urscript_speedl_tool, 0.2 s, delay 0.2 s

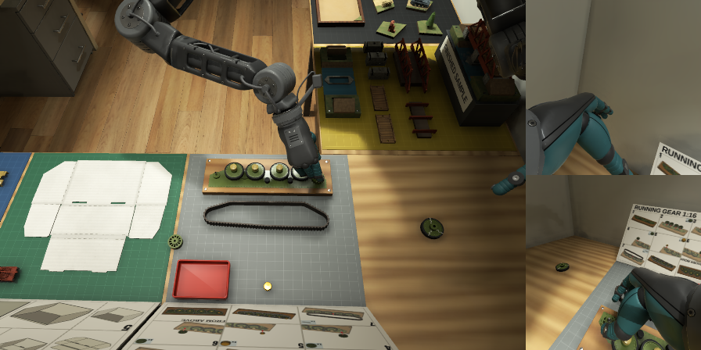R 114 671 426, 42 91 3, 7 0 -100, 27, tips 15 17 124, 15 76 125, 6 44 74, -10 40 66. L 334 377 167, -52 63 -58, -65 15 75, 96, tips 15 12 123, 21 -106 124, 4 -106 125, -13 -107 122. Base. Camera 748, -2 86 52, 100 2 0

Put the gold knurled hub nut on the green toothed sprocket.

speedl(in_tool([0.000, 0.000, 0.000, 0.00, 0.00, 0.00]), a=5) # right
rq_move(183) # right
set_thumb([0.000, 0.000, 0.000]) # right
set_index([0.000, 0.000, 0.000]) # right
set_middle([0.000, 0.000, 0.000]) # right
set_ring([0.000, 0.000, 0.000]) # right
speedl(in_tool([0.000, 0.000, 0.000, 0.00, 0.00, 0.00]), a=5) # left
rq_move(0) # left
set_thumb([0.000, 0.000, 0.000]) # left
set_index([0.000, 0.000, 0.000]) # left
set_middle([0.000, 0.000, 0.000]) # left
set_ring([0.000, 0.000, 0.000]) # left
set_base([0.000, 0.000, 0.00])
